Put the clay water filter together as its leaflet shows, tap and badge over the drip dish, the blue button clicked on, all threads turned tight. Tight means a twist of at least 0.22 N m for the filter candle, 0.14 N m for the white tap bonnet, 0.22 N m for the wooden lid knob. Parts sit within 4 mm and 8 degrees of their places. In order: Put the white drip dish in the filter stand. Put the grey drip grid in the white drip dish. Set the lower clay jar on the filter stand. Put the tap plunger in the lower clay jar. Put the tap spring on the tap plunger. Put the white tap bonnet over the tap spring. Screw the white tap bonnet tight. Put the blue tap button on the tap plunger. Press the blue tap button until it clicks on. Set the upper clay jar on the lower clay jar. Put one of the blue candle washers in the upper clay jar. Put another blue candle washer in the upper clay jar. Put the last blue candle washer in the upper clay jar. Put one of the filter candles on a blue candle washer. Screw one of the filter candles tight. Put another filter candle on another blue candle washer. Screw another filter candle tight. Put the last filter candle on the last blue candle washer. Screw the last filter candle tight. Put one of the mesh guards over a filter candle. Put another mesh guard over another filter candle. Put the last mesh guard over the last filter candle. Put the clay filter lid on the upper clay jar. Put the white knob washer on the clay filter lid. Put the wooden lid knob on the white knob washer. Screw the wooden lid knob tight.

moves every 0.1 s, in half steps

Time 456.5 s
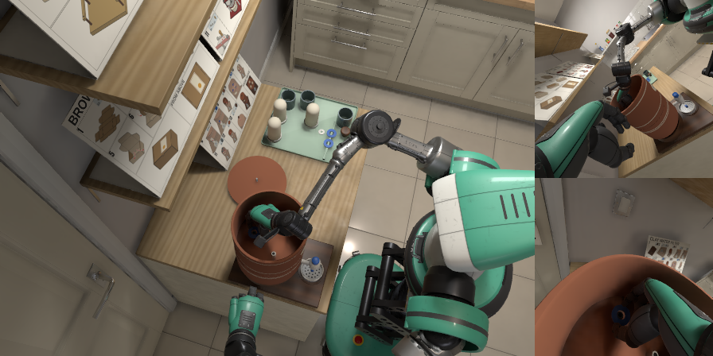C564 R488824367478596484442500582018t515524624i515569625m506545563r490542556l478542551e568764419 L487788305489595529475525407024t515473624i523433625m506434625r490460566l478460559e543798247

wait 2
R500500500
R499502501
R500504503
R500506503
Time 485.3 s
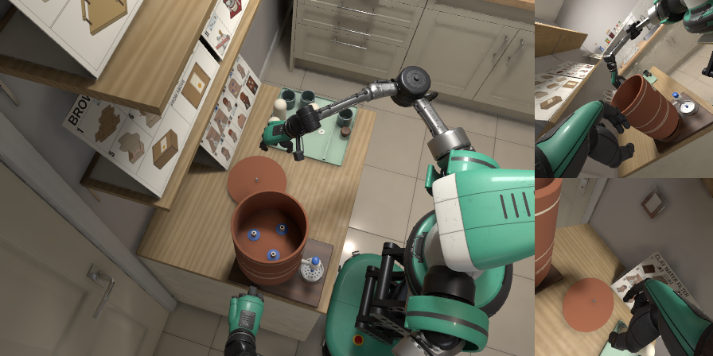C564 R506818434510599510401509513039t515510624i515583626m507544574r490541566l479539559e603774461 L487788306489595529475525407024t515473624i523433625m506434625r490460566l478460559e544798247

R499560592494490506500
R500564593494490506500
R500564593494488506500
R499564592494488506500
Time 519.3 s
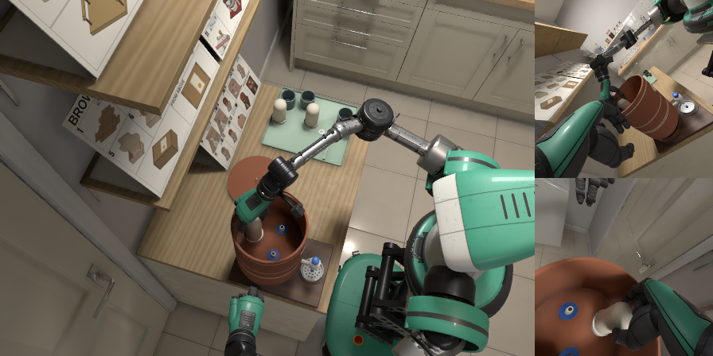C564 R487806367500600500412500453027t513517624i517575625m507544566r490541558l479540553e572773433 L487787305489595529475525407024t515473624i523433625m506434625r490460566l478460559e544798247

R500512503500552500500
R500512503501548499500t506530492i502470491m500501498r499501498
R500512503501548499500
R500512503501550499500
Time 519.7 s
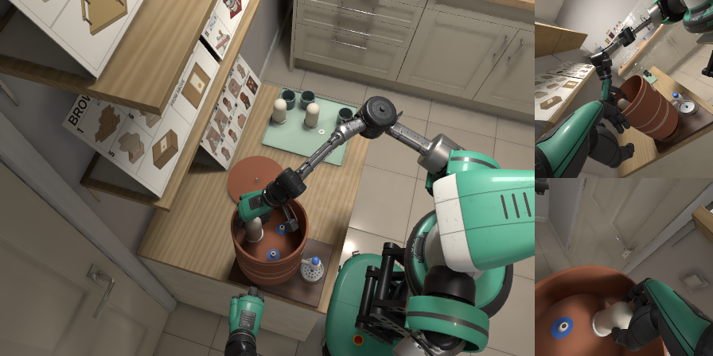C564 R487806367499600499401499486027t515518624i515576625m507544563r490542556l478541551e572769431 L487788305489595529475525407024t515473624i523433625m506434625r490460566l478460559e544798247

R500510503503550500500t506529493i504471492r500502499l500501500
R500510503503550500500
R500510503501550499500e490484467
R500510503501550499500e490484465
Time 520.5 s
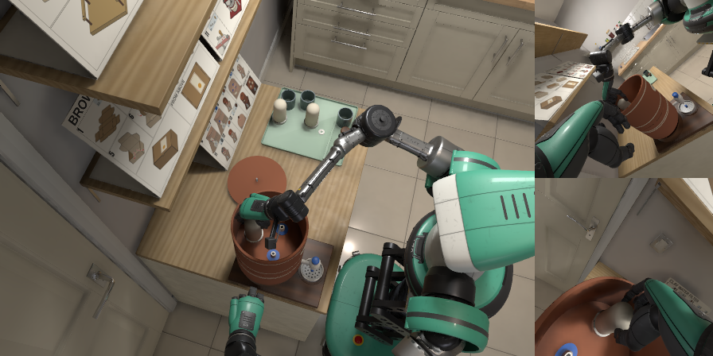C564 R487806367499600499406499534027t510518624i516575625m507545563r490543556l478542551e570764422 L487788305489595529475525407024t515473624i523433625m506434625r490460566l478460559e544798247

hold
hold
Rt512530492
Rt507519497i501482496
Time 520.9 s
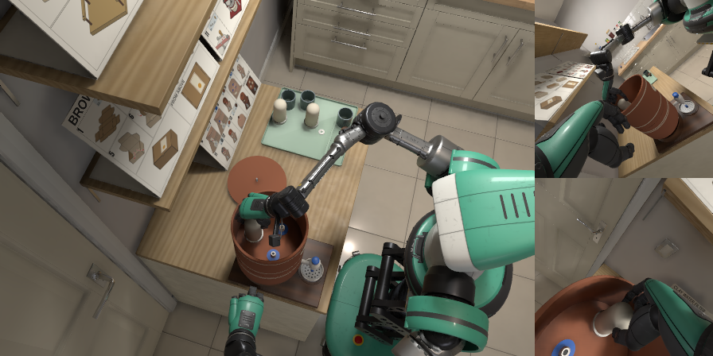C564 R487806367499600499404499529027t513518624i515575625m507545563r490543556l478542551e570765424 L487788306489595529475525407024t515473624i523433625m506434625r490460566l478460559e544798247

R501500501500500500500t501503500i500497500
Rt500499500i500501500
Rt500499500i500501500
R500494503501504499500t501498500i500501500
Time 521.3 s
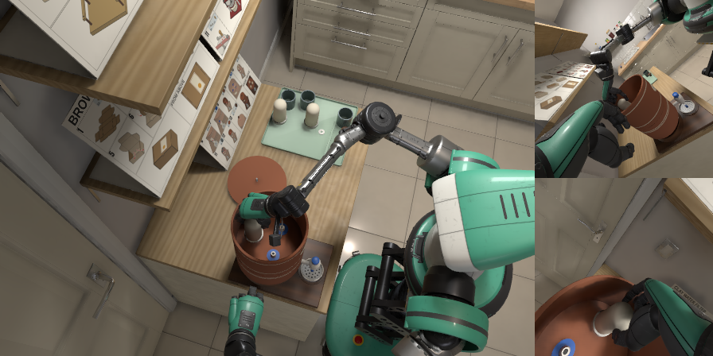C564 R487806367499600499404499528030t512516624i516578626m507545563r490543556l478542551e570765424 L487788306489595529475525407024t515473624i523433625m506434625r490460566l478460559e544798247

R500486500t501498500i500502500
R500474500t501494500i500505500m500499503r500498502l500499502
R501464499t502496500i500504500m500499507r500499504l500499503
R501450501t502498500i500502500m500498507r500498507l501498505
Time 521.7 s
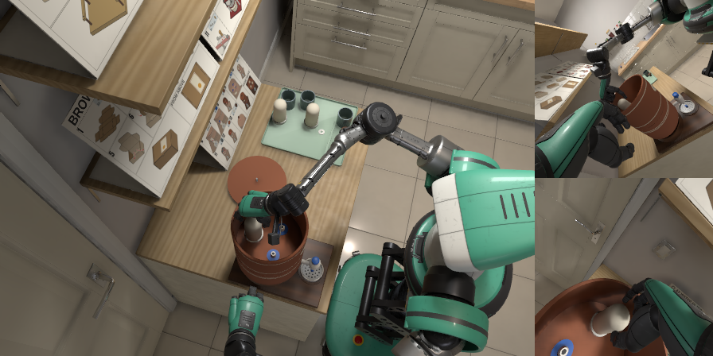C564 R487802367500600499404500529037t513511624i516582626m507544566r490542558l478541553e570763423 L487788306489595529475525407024t515473624i523433625m506434625r490460566l478460559e544798247

R500434506m500500506l500499503
R503430523t501499500i500502500m500500505r500500504
R510442555500502500500r500500502l501499503e524476530
R516466586500504500500r500500502e534486557
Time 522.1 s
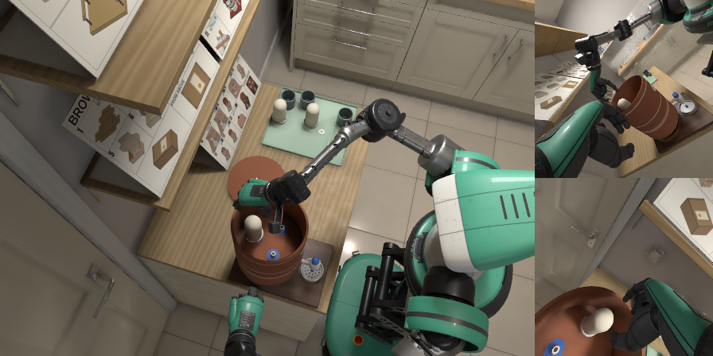C564 R488789372500600500405500530038t515510624i516583626m507543573r490541563l478540556e573758424 L487788305489595529475525407024t515473624i523433625m506434625r490460566l478460559e544798247

R520496605500504500500l501499503e540502574
R520522607500504500500r500499501
R520538605r500499501
R517542599500502500500
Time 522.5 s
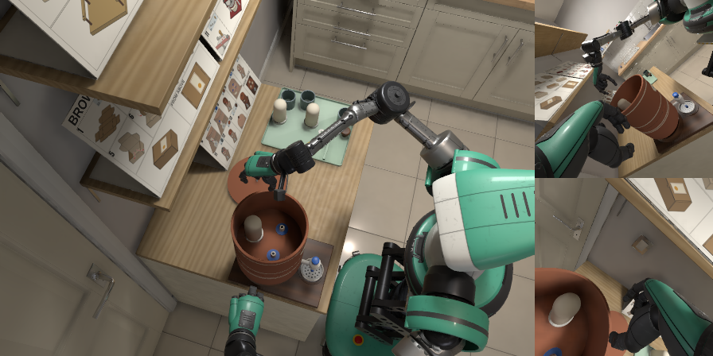C564 R492791393499600500405499532039t515510624i515584626m507543574r490540565l479539559e581761439 L487788306489595529475525407024t515473624i523433625m506434625r490460566l478460559e544798247

R517544599501504499500
R518544600e548524557
R518546600e551526554
R520544599499502499500e552526549
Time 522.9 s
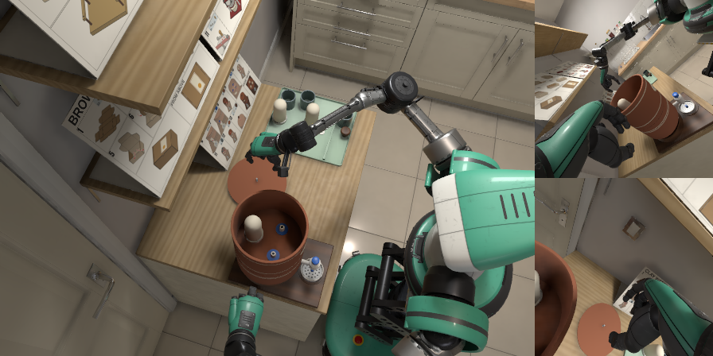C564 R495800414499600500406499534039t515510624i516584626m507543574r490540566l479539559e590767451 L487788305489595529475525407024t515473624i523433625m506434625r490460566l478460559e544798247

R521544600499504499500
R518544600500504500500
R518544600
R518544600501504499500
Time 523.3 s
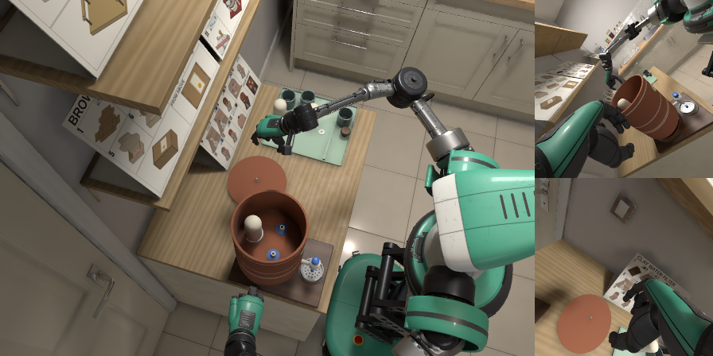C564 R499810434499600500407500536039t515510624i516584626m507543574r490540566l479539559e600773460 L487788306489595529475525407024t515473624i523433625m506434625r490460566l478460559e544798247

R518544600e544520524
R518544600500504500500
R518542600
R520544599500504500500
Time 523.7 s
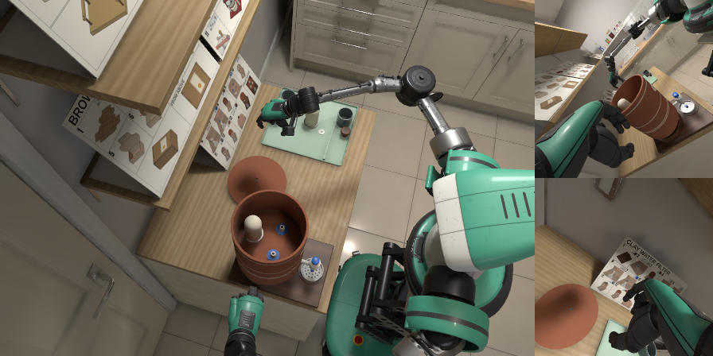C564 R502817452500600500408500538039t515510624i516584626m507543574r490540566l479539559e609778464 L487788306489595529475525407024t515473624i523433625m506434625r490460566l478460559e544798247

R518544600
R518544600
R518544600503502500500e518510507
R518542598503504500500
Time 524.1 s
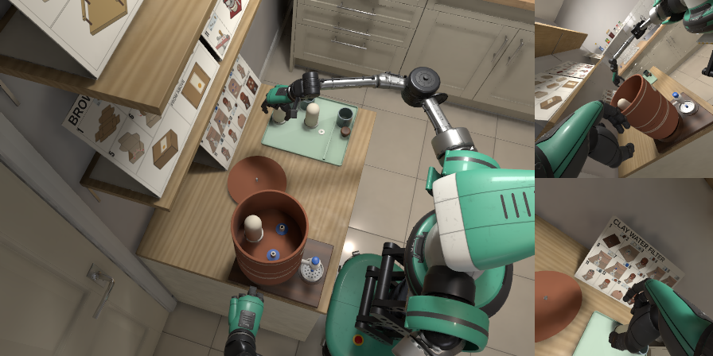C564 R506828476500600500408500540039t515510624i516584626m507543574r490540566l479539559e614782466 L487788306489595529475525407024t515473624i523433625m506434625r490460566l478460559e544798247

R518544598500504500500
R520550596500504500500
R517552593
R514556585501502501500
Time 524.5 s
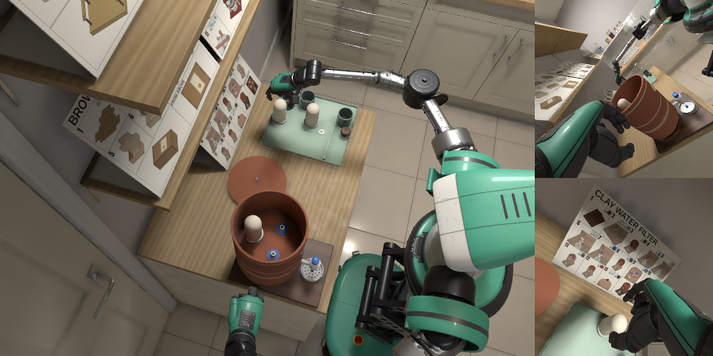C564 R510838495500600500409500542039t515510624i516584626m507543574r490540566l479539559e614785467 L487788306489595529475525407024t515473624i523433625m506434625r490460566l478460559e544798247

R511560568
R509560545500502500500
R504550521
R501536504
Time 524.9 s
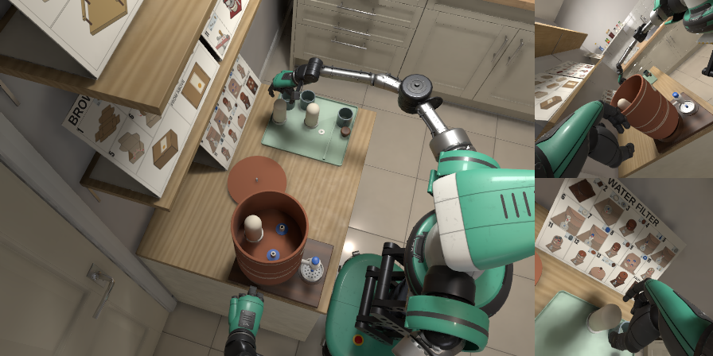C564 R511850506501600500410501543039t515510624i516584626m507543574r490540566l479539559e611790466 L487788306489595529475525407024t515473624i523433625m506434625r490460566l478460559e544798247

R500518500
hold
hold
hold
hold
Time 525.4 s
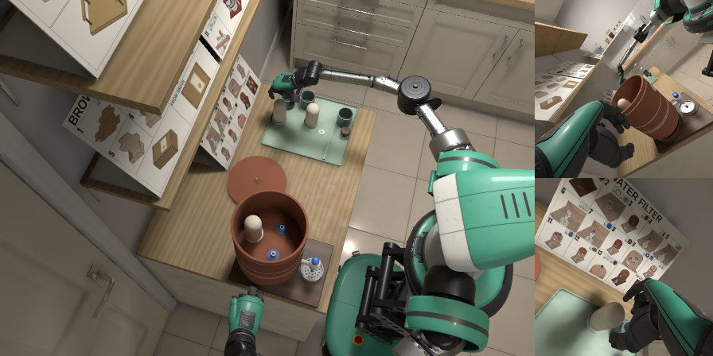C564 R511852506500600500410500543039t515510624i516584626m507543574r490540566l479539559e611791465 L487788306489595529475525407024t515473624i523433625m506434625r490460566l478460559e544798247

R494514497
R489528497
R490532496
R497524500501498501500t500503500i500498500
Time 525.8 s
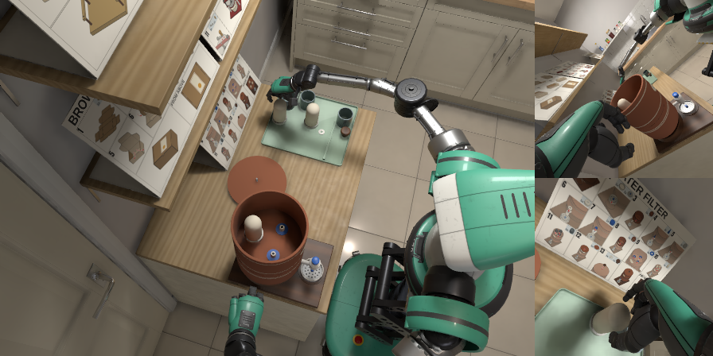C564 R510857505500600500410500543039t515510624i516584626m507543574r490540566l479539559e609793464 L487788306489595529475525407024t515473624i523433625m506434625r490460566l478460559e544798247

R500514500t500505500i500496500
R500506500i500495500
Rt500504500i500495500
R500500500t500504500i500495500
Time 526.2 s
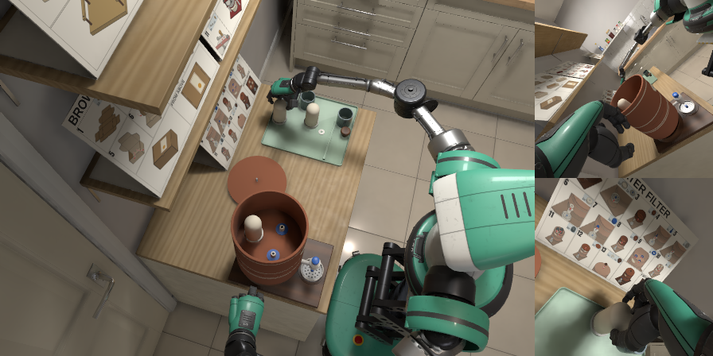C564 R509859505500600500409500542031t515514624i516578626m507543574r490540566l479539559e609794464 L487788306489595529475525407024t515473624i523433625m506434625r490460566l478460559e544798247

Rt500499500i500495500
Ri499495500
Rt500508499i500492499
Rt501518497i501485497m500500497r500500497l500500498
Rt502526495i503479494l501500497
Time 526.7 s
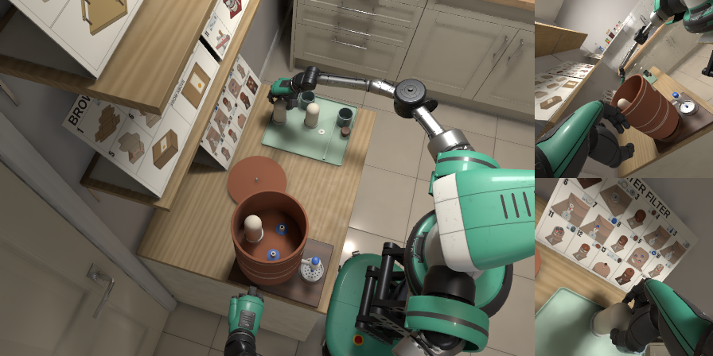C564 R509859505500600500409500542029t515515624i515575626m507543573r490540565l479539559e609794464 L487788306489595529475525407024t515473624i523433625m506434625r490460566l478460559e544798247

R500496500i503479495m500500497r500500497
R500486500t501525495i503477494m500500497r500500497l501501497e501488501
R500456500m500500497r500500497e507474504
R501424499m500500497r500500497l500500498e513470507
